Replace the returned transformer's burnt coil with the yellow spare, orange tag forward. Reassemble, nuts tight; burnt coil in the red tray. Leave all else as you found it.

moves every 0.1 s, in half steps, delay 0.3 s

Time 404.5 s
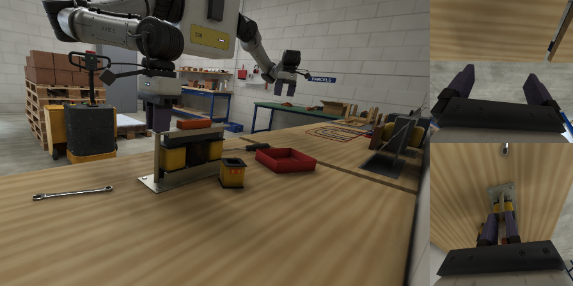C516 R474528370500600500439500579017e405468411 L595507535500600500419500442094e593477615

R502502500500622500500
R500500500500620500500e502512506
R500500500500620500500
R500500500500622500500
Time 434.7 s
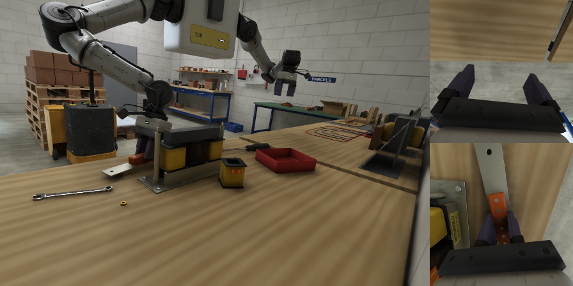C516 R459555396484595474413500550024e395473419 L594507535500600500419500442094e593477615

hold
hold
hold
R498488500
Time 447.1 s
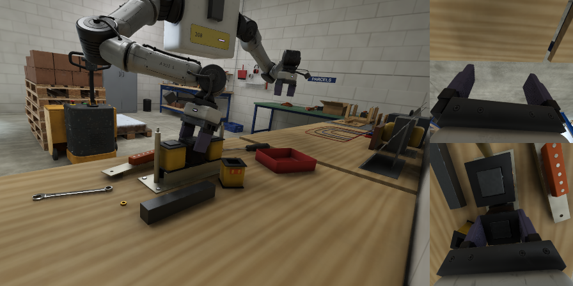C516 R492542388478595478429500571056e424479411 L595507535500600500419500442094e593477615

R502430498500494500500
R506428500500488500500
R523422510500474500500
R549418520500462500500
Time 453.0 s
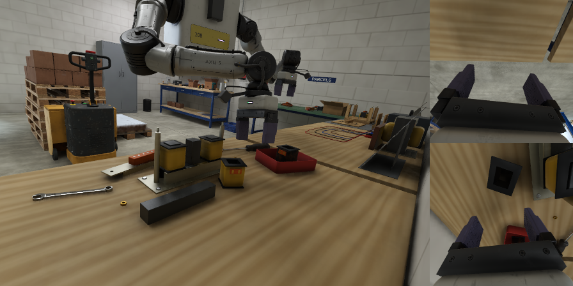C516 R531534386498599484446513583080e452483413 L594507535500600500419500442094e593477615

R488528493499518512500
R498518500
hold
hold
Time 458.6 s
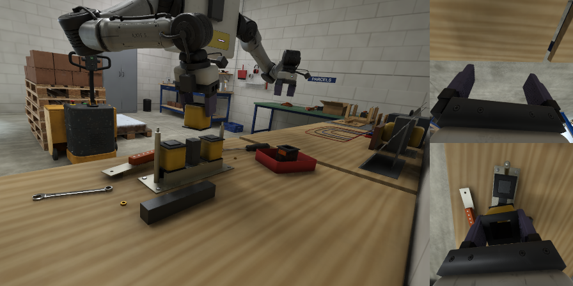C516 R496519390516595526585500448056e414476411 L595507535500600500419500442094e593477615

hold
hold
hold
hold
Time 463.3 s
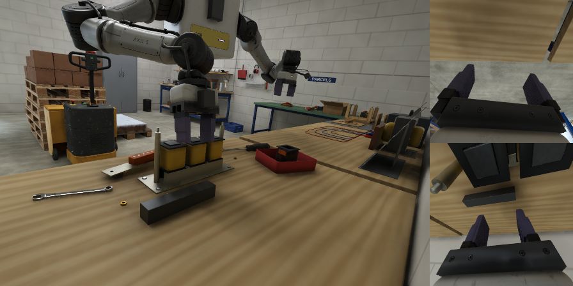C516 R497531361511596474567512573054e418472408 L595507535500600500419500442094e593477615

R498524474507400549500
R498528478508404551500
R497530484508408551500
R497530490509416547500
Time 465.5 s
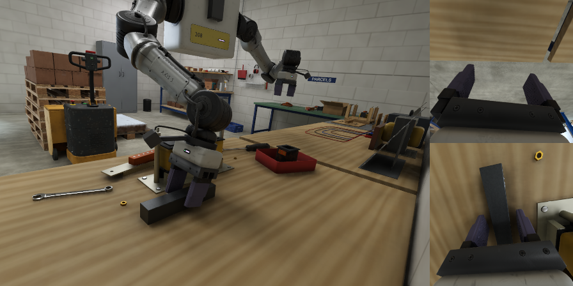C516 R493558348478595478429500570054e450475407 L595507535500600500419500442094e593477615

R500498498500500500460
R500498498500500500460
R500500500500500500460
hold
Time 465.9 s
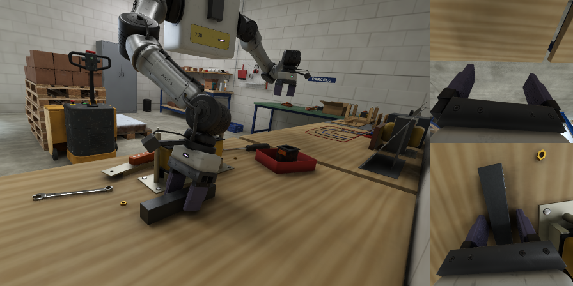C516 R493559348478595478429500570054e451476408 L595507535500600500419500442094e593477615

R500500500500500500460
R500500500500500500460
R500498500500500500466
hold
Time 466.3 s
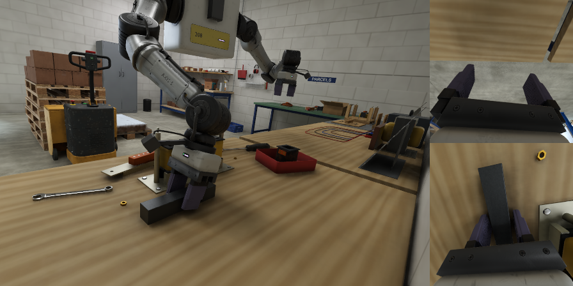C516 R493559348478595478429500570039e451476408 L595507535500600500419500442094e593477615

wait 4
R502498500
hold
hold
R502486500
R502470502e479478484
R501440510
R501416520
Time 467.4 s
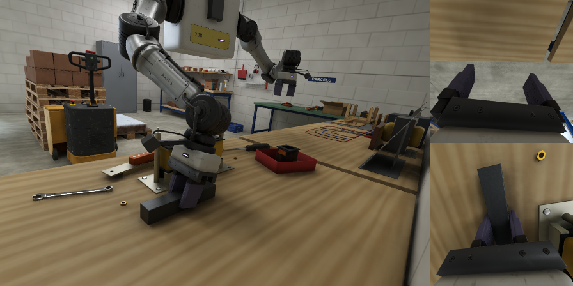C516 R492559348478595478429500570030e451476408 L595507535500600500419500442094e593477615

R501398540
R502396558
R503398568
R503404574
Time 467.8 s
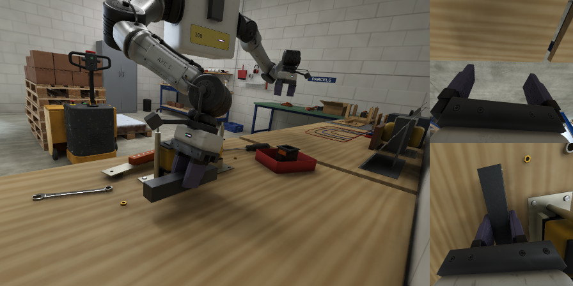C516 R493548352478595478429500570030e443470404 L595507535500600500419500442094e593477615

R502408578
R502416582
R502442590e474482498
R503474592e486496501
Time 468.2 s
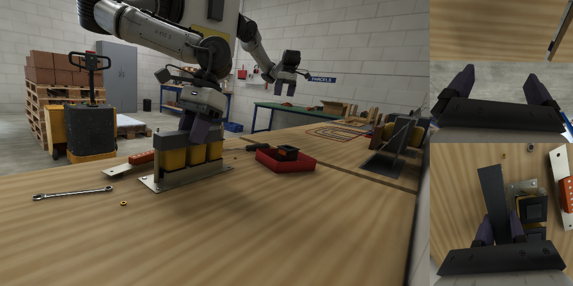C516 R493529367479595478429500570030e429462401 L595507535500600500419500442094e593477615

R503522570e500516506
R501558538500502500500e507528509
R501558512
R502536502
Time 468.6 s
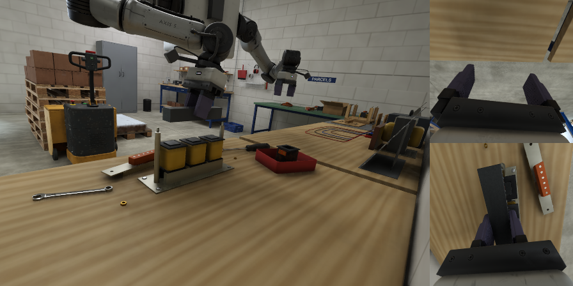C516 R493520386479595478429500570030e424459401 L595507535500600500419500442094e593477615

R502512498
hold
hold
hold
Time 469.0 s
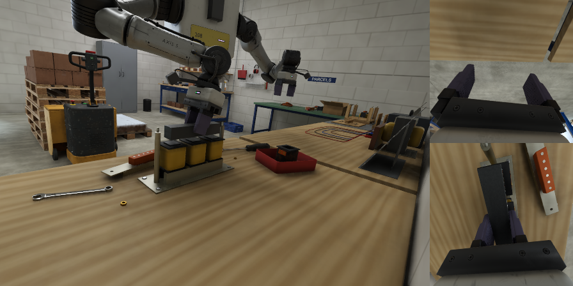C516 R493532389478595478429500571030e425464403 L595507535500600500419500442094e593477615

hold
hold
hold
R500492496
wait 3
R502500498
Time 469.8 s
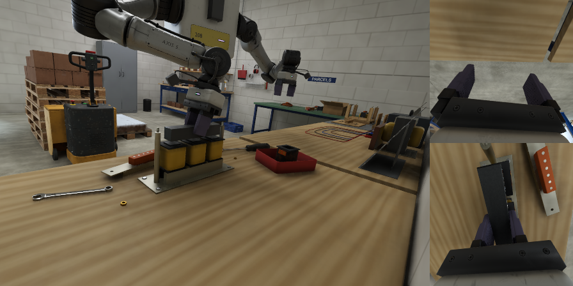C516 R493532388478595478429500571030e425464403 L595507535500600500419500442094e593477615

R502506498
R500508500
R500508500500500500518
R500504498
hold
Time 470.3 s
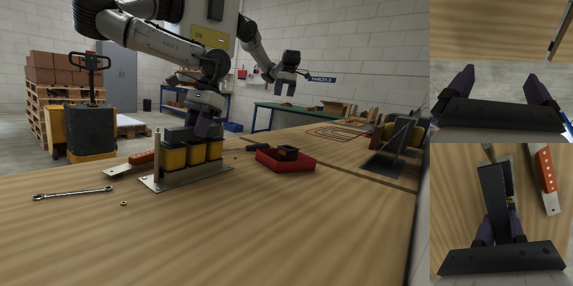C516 R493533388478595478429500571030e426465403 L595507535500600500419500442094e593477615

hold
hold
hold
hold
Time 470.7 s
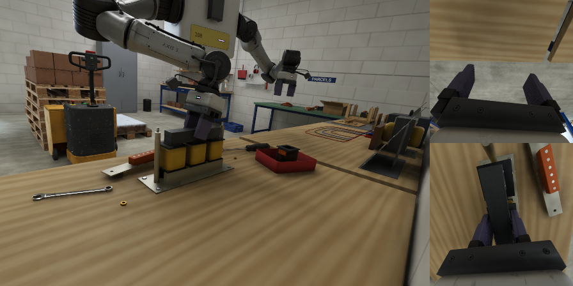C516 R494534388479595478429500571040e426466403 L595507535500600500419500442094e593477615

hold
hold
hold
R498500502
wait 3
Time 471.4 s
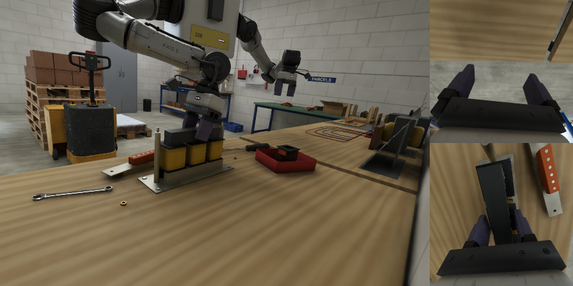C516 R493535388478595478429500571048e426466403 L595507535500600500419500442094e593477615

R500488500
R500472502500498500500
R498446502500496496500
R490434503499492488500
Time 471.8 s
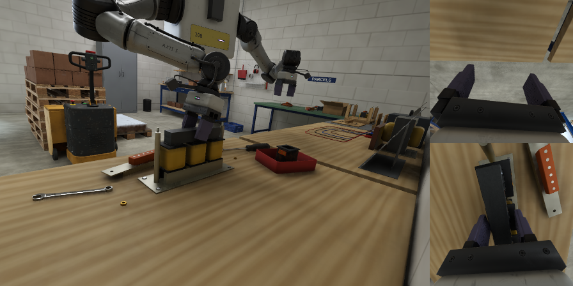C516 R493535388478595478429500571048e425466403 L595507535500600500419500442094e593477615

R459456511496486472500
R428492523495482460500
R407524533498480468500
R408542531499482486500
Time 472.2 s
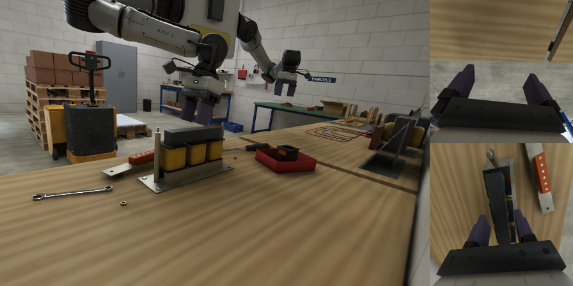C516 R492524389485596476426506567048e421461403 L595507535500600500419500442094e593477615

R414558528499484512500
R418568526500488530500
R434572519499490536500
R455570513500490530500
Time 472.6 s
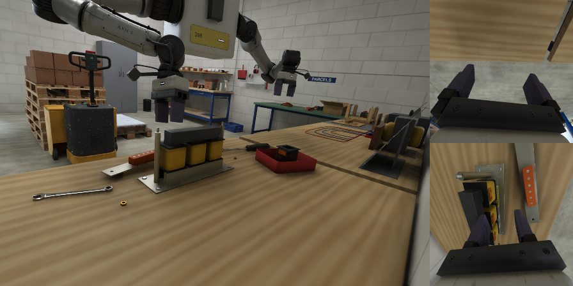C516 R474529395505596474420520557048e396456411 L594507535500600500419500442094e593477615

R477554506501494518500e522520496
R492536503499498508500
R500516498
R500506500
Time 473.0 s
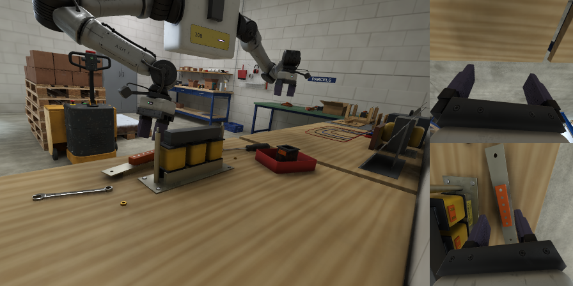C516 R461544399486595474414501551048e395460413 L595507535500600500419500442094e593477615

R500500500
hold
hold
hold
R498510498
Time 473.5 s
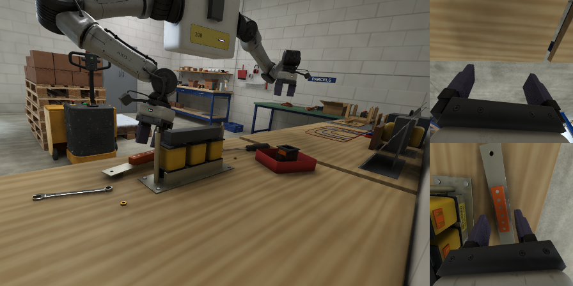C516 R461547399484595473414500550048e397462412 L595507535500600500419500442094e593477615

R496520494
R495532492
R495536490
R495530492
R496520494
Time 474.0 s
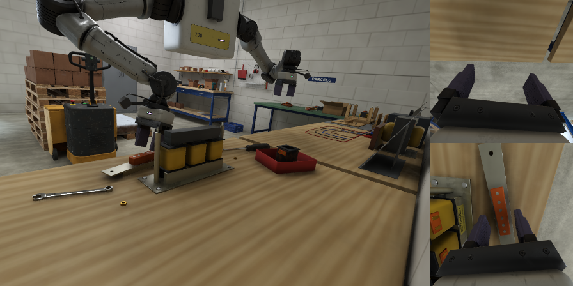C516 R460550398484595473414500550048e398463412 L595507535500600500419500442094e593477615

hold
hold
hold
R498500500500500500460
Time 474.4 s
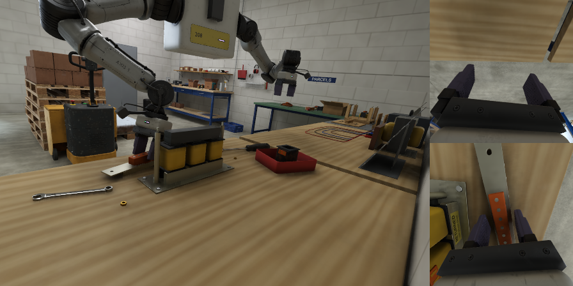C516 R459555396484595473414500550048e399465413 L595507535500600500419500442094e593477615

R500500500500500500460
R500500500500500500460
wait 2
R500500500500500500462
hold
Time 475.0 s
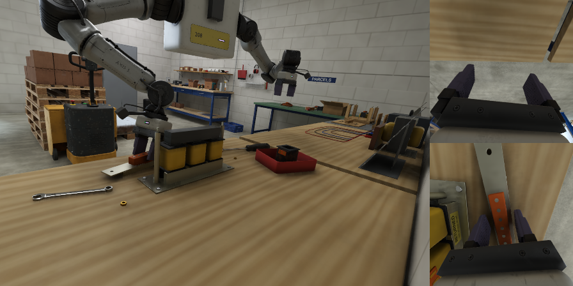C516 R459556396484595473414500550043e399466413 L595507535500600500419500442094e593477615

R500500500
hold
hold
hold
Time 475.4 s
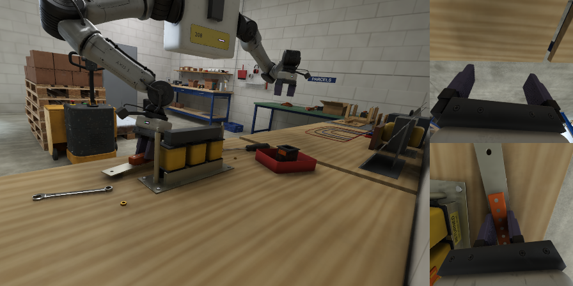C516 R459556396484595473414500550024e399466413 L595507535500600500419500442094e593477615

hold
R500488500
R500474500500502500500
R502448498500504500500
R504426496500508500500
R510406495500510500500
R518398495500512500500
R531396492500512500500
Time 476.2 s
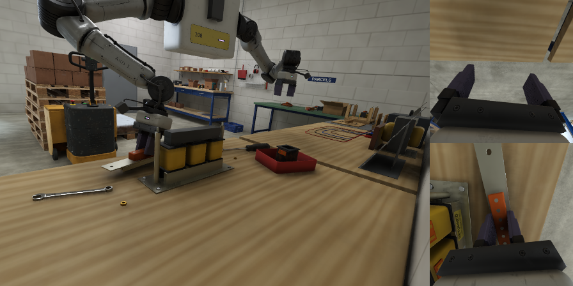C516 R460551397484595474414500551024e398463412 L595507535500600500419500442094e593477615

R545402489500514500500
R563416484500514500500e546486471
R580434482500512500500e567496467
R594454477500512500500e585508466
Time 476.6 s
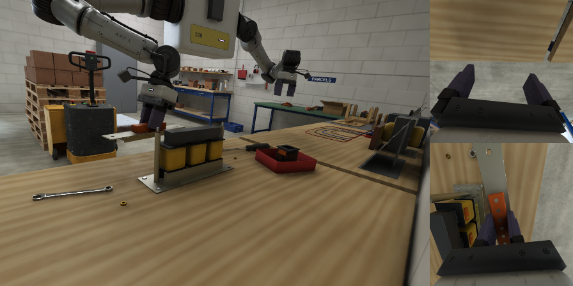C516 R463530396482595475419500558024e396456411 L595507535500600500419500442094e593477615

R600474477500512500500e594516471
R590500480500512500500e590520478
R571520485500510500500
R539530491498506500500
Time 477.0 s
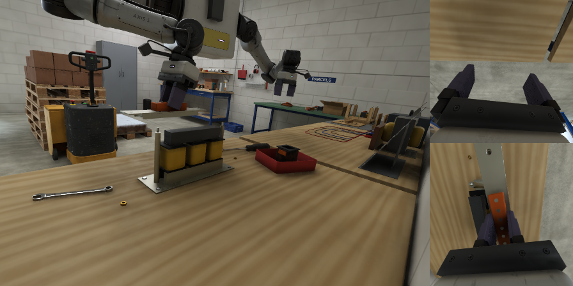C516 R478516392480595477425500566024e408455405 L595507535500600500419500442094e593477615

R512528497
R498516500
hold
hold
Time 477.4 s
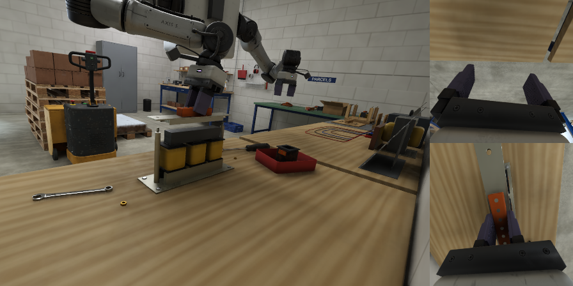C516 R493519389478595479429500571024e423460402 L595507535500600500419500442094e593477615

hold
R500498500
hold
hold
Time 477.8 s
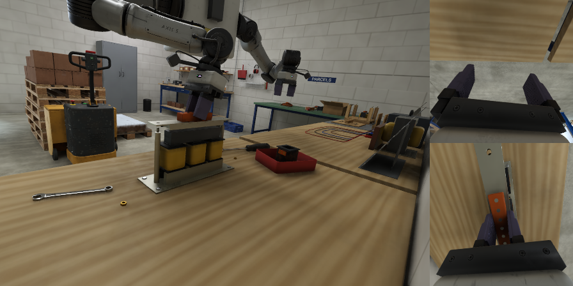C516 R493521389478595478430500571024e423461402 L595507535500600500419500442094e593477615

hold
R500504498
R502510498
R502510498
R500508500
R498506500
R500506500
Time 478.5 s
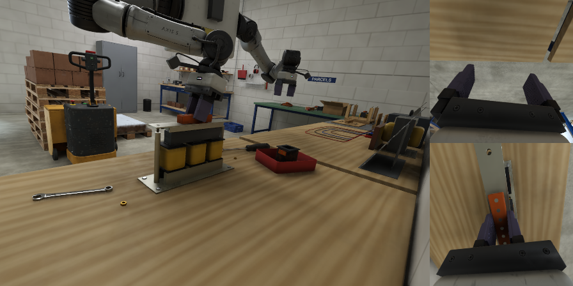C516 R493523389478595478429500571024e424461402 L595507535500600500419500442094e593477615

hold
hold
hold
R500500500
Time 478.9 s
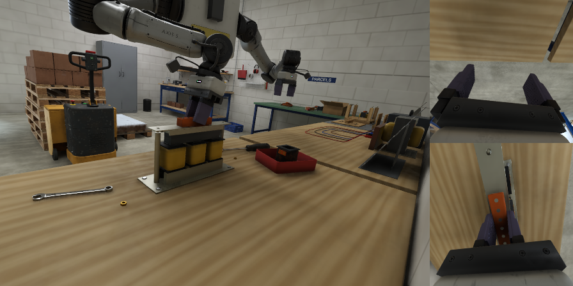C516 R493525388478595478429500571024e424462402 L595507535500600500419500442094e593477615

R500504500
R500508500
R500508500500500500518
hold
hold
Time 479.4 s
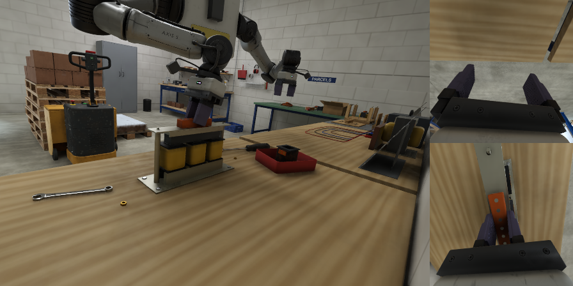C516 R493526389478595478430500571024e424462402 L595507535500600500419500442094e593477615

hold
hold
hold
hold
hold
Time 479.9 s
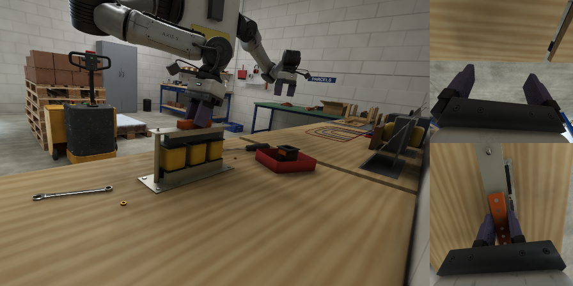C516 R493526389478595478430500571031e424463403 L595507535500600500419500442094e593477615

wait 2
R500486500
R502472500500504498484
R508454505497522488500
R515446513496544476500
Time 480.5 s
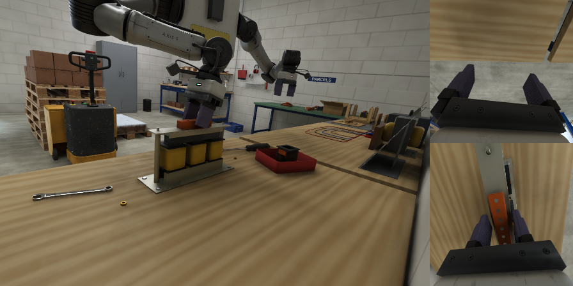C516 R493527389478595478430500571042e424463403 L595507535500600500419500442094e593477615

R532454532493566457500
R549472548494580445500
R558490558496588440500
R560500560502592442500e499542518
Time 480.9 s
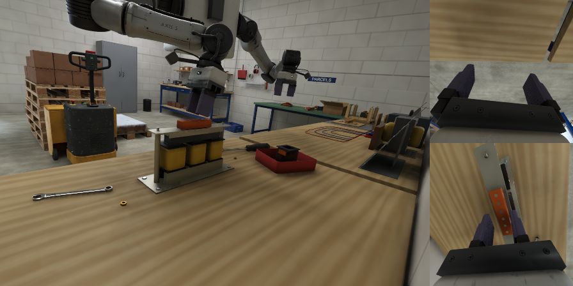C516 R495518390483596479442507581029e422461402 L595507535500600500419500442094e593477615

R560508562510596451500
R560514562515598459500
R556524564522600473500
R552532564527600486500
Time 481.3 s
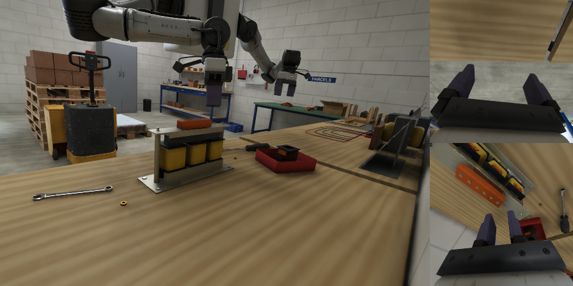C516 R506515401510597478505521598026e420468406 L595507535500600500419500442094e593477615

R546542557530600498500
R540550553530602506500
R533560546529602512500e565562549
R527570540527596512500e552556552
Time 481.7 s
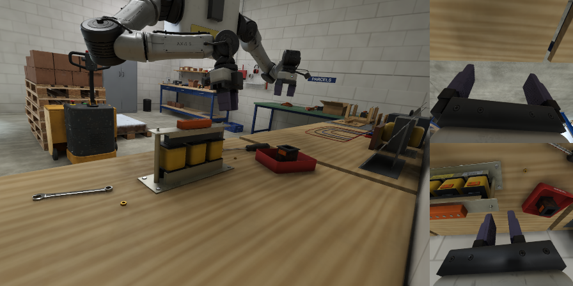C516 R518519414516597482571501570026e430482411 L595507535500600500419500442094e593477615

R522582532518568507500
R516594525508536503500
R511594517502514500500
R507584509
